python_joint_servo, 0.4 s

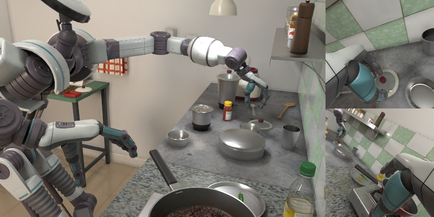R joints 60 141 -69 135 44 28 50, 402 -503 1136, 43 18 -88, 81 34 47, 119, tips 21 -14 152, 30 130 154, 6 130 155. L joints 118 45 -97 79 68 -59 54, 929 294 1022, -2 -8 -100, -98 -19 3, 42, tips 21 -27 153, 30 -88 155, 6 -89 154. Torso joints 457. Base. Camera 596 -1102 1523, -8 93 -36, 100 10 1
right.servo_j([1.052, 2.453, -1.198, 2.353, 0.771, 0.481, 0.872])
right.gripper.move(0.119)
right.move_thumb(0.021, -0.014, 0.152)
right.move_index(0.030, 0.130, 0.154)
right.move_middle(0.006, 0.130, 0.155)
left.servo_j([2.067, 0.790, -1.689, 1.384, 1.187, -1.037, 0.946])
left.gripper.move(0.042)
left.move_thumb(0.021, -0.027, 0.153)
left.move_index(0.030, -0.088, 0.155)
left.move_middle(0.006, -0.089, 0.154)
torso.move(0.457)
base.move(0.000, 0.000, 0.000)

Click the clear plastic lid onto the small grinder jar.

right.servo_j([1.054, 2.455, -1.200, 2.354, 0.771, 0.484, 0.871])
left.servo_j([2.056, 0.698, -1.715, 1.221, 1.127, -1.037, 0.936])
left.move_thumb(0.022, -0.027, 0.153)
left.move_index(0.030, -0.089, 0.155)
